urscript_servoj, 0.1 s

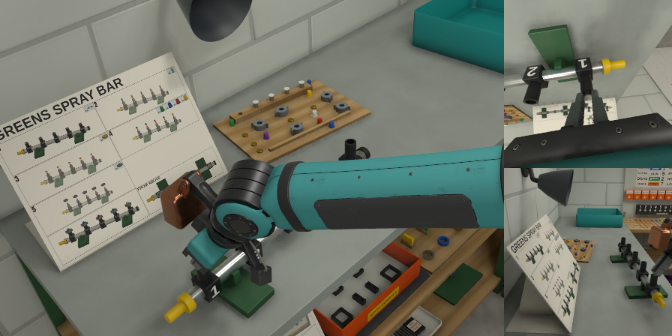R joints -36 -20 128 -12 39 20, 482 274 126, 52 22 -83, -39 92 0, 15. Base. Camera -133 446 782, 72 -33 -61, -49 -87 -10
servoj([-0.6333, -0.3444, 2.2254, -0.2061, 0.6818, 0.3518])
rq_move(221)
set_base([0.000, 0.000, 0.0000])

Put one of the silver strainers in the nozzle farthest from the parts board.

servoj([-0.6328, -0.3439, 2.2268, -0.2053, 0.6807, 0.3512])
rq_move(186)
